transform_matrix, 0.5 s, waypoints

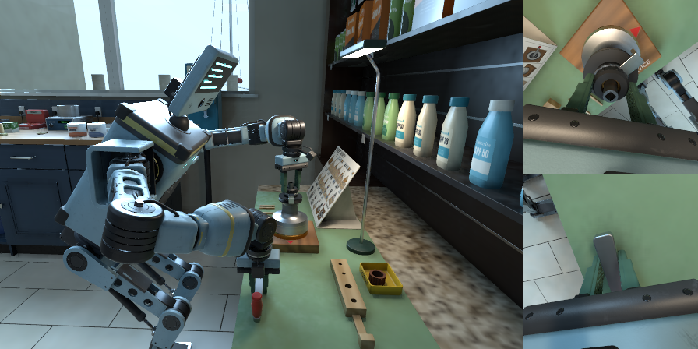R 449 -325 17, 1 14 -99, 100 -1 1, 22. L 547 -2 207, 0 0 -100, -84 -55 0, 47. Base. Camera 480 -1055 559, -3 96 -28, 100 4 1
right matrix: 0.010 1.000 0.010 0.449 0.991 -0.012 0.136 -0.325 0.136 0.008 -0.991 0.017; gripper: 0.022
left matrix: 0.549 -0.836 0.000 0.547 -0.836 -0.549 0.001 -0.002 -0.001 -0.001 -1.000 0.207; gripper: 0.047
base: 0.000 0.000 0.000

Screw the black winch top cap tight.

right matrix: 0.010 1.000 0.009 0.449 0.991 -0.012 0.133 -0.325 0.133 0.008 -0.991 0.017; gripper: 0.000
left matrix: 0.966 -0.260 -0.003 0.547 -0.260 -0.966 -0.004 -0.001 -0.002 0.005 -1.000 0.205; gripper: 0.062
